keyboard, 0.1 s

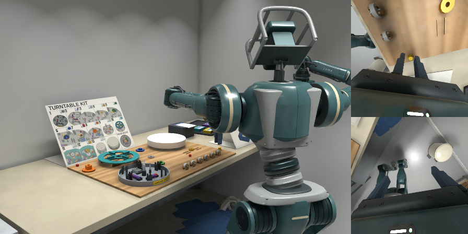R 599 269 1603, 0 100 -1, 97 0 25, 110. L 222 471 1680, -1 100 0, -36 0 93, 25. Base. Camera 531, 0 20 98, 100 -1 0

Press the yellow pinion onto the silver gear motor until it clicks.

L> d2 f3 w2
